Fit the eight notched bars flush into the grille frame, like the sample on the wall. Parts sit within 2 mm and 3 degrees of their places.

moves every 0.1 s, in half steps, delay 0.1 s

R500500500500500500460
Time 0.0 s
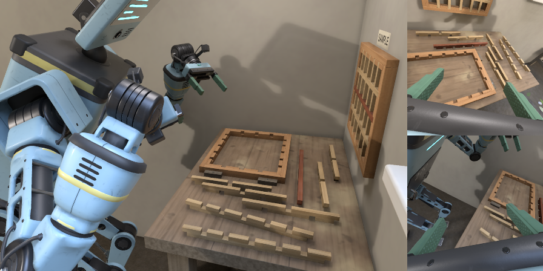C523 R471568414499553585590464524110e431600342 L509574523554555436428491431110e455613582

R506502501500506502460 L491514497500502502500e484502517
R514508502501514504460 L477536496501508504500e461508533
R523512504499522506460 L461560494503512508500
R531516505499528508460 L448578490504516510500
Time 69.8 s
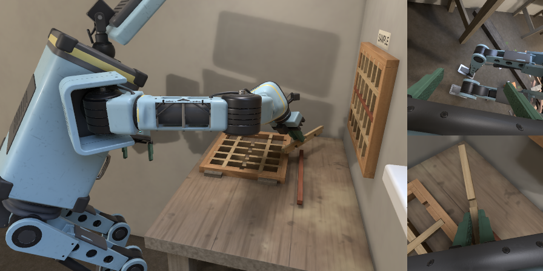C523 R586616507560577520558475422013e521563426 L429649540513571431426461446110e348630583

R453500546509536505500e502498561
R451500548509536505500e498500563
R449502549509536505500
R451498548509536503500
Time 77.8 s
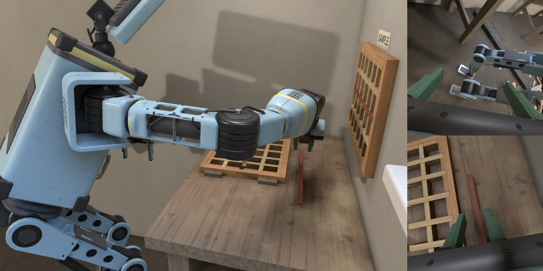C523 R582617482516587547595500468034e516568406 L429649540513571431426461446110e348630582

R492560473
R494556487
R497546496
R500526500
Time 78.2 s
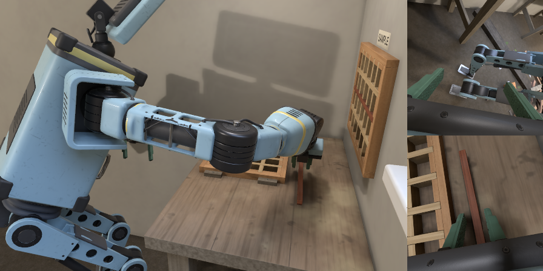C523 R580629477516587547595500468034e514573401 L429649540513571431426461446110e348630582

R500510500
hold
R500500500500500500466
hold
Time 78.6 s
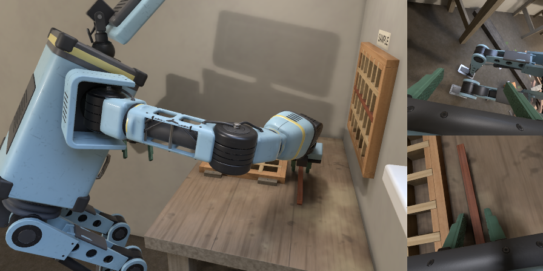C523 R580632477516587547595500468029e514574401 L429649540513571431426461446110e348630582

hold
hold
hold
hold
R500470502
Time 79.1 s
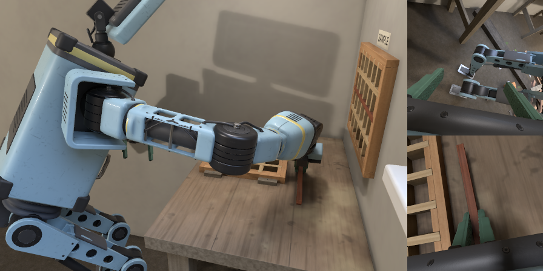C523 R580632477516587547595500468013e514574401 L429649540513571431426461446110e348630582

R495444507
R476440530e504470499
R457452558
R445470572
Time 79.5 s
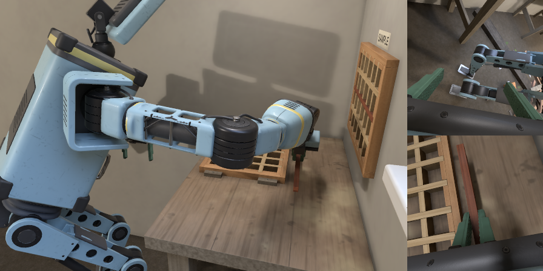C523 R577621482516587547595500468013e514570401 L429649540513571431426461446110e348630582

R441488576
R440498579
R440500581
R440500579e515492544
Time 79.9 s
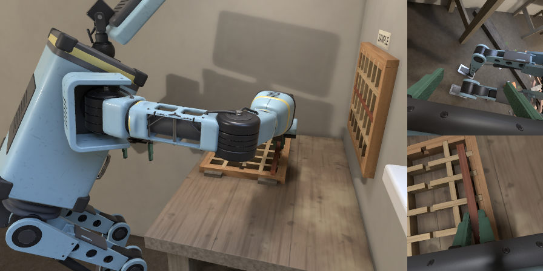C523 R564619499516587547595500468013e516569406 L429649540513571431426461446110e348630583

R440500579
R441508574
R446518567
R462524551
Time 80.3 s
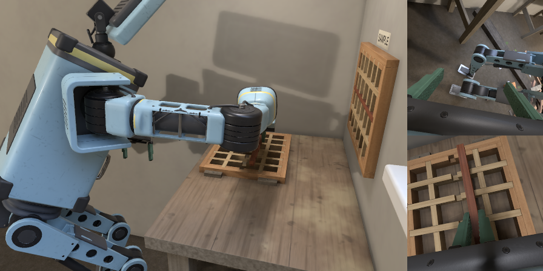C523 R551620516516587547595500468013e519568416 L429649540513571431426461446110e348630583

R475522532
R488514514
R497504505498500500500
R500500500
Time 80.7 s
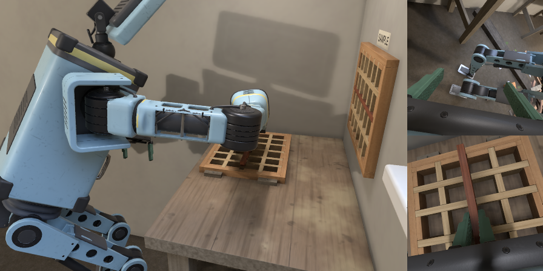C523 R547624523516587547595499468013e520571422 L429649540513571431426461446110e348630583

hold
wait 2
R500500502
R499502506
R500504510502500500500
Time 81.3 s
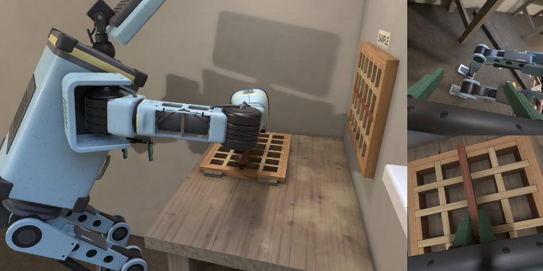C523 R547624523516587546595499468013e520571423 L429649540513571431426461446110e348630583

R499506506
R500508502
R502510500
R504508499
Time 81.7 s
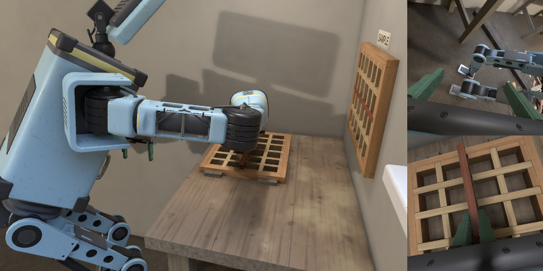C523 R546625524516587547595500468013e520572424 L429649540513571431426461446110e348630583

R506504499
R502506500
R500510500
R498514500
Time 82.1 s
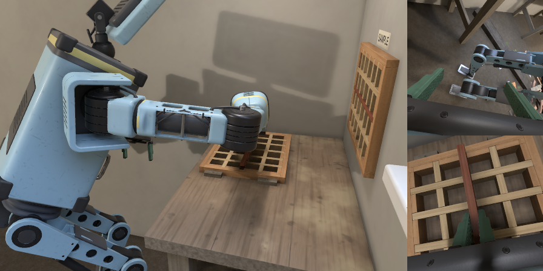C523 R547626524516587547595500468013e520572424 L429649540513571431426461446110e348630583

R500512500
R497508496
R497504492
R496504490
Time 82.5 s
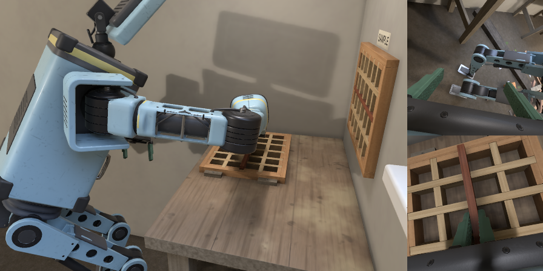C523 R547629524516587547595499468013e520573423 L429649540513571431426461446110e348630583

R499506494
R500510498
R500512500
R500512500
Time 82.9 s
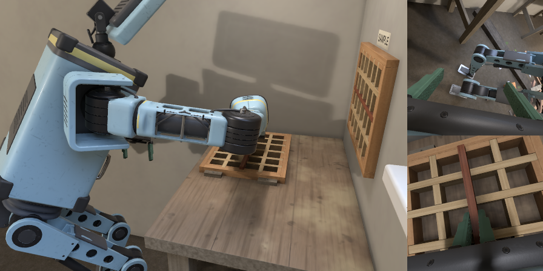C523 R547630523516587547595499468013e520574423 L429649540513571431426461446110e348630583

R500512500
R500510498
R500506498
hold
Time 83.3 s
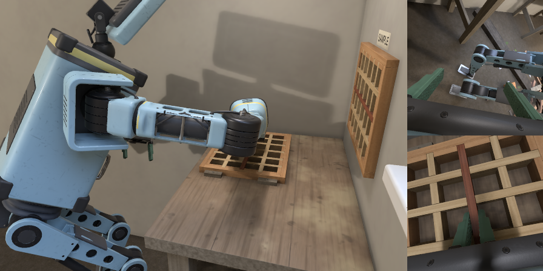C523 R547632523517586548595499468013e520575423 L429649540513571431426461446110e348630583

hold
R500502500498500500517
R500500500
hold
hold
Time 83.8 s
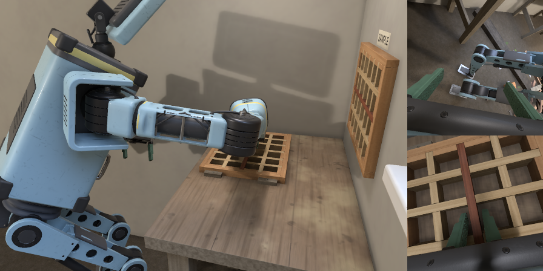C523 R547632523517587547595499468030e520575423 L429649540513571431426461446110e348630583

hold
hold
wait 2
R500470498e501480496
R497440492500502500510e503466491
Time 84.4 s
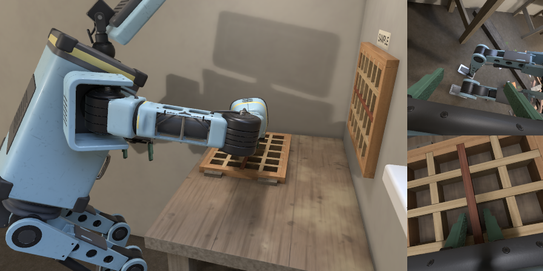C523 R547632523517587547595499468030e520575423 L429649540513571431426461446110e348630583

R483426472e499464468
R466428453e493466444
R461428444e488466439
R461434444e487468441
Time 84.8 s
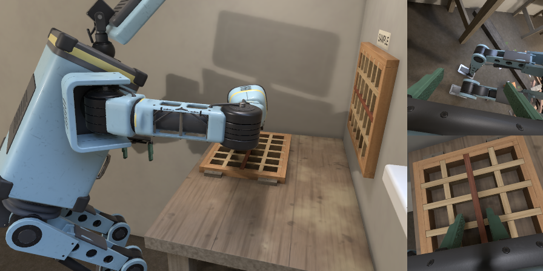C523 R543617518517587547594499467040e519567416 L429649540513571431426461446110e348630582

R468448452
R476464465498498502500
R489478483
hold
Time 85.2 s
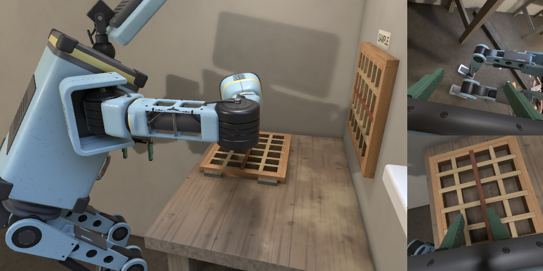C523 R536605507517587547595499468040e517562406 L429649540513571431426461446110e348631583

hold
hold
hold
hold
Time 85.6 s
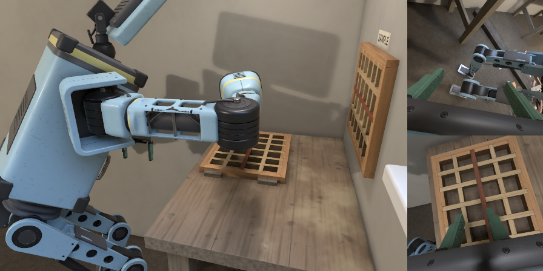C523 R535604507516587547595500468040e516561405 L429649540513571431426461446110e348631583

hold
hold
hold
hold
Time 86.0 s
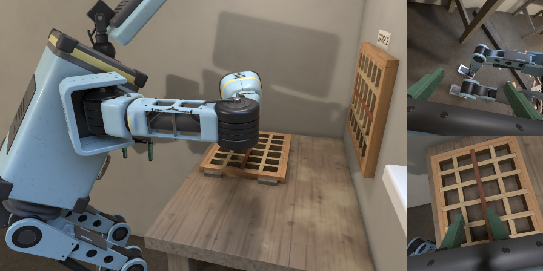C523 R535604507516587547595500468040e516561405 L429649540513571431426461446110e348631583

hold
hold
hold
hold
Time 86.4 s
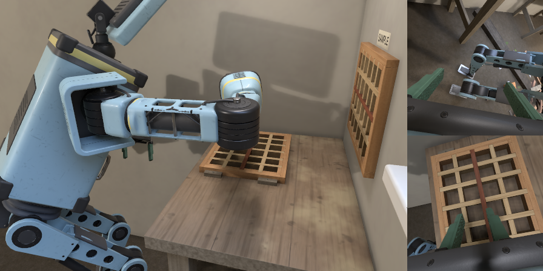C523 R535604507516587547595500468040e516561405 L429649540513571431426461446110e348631583

done
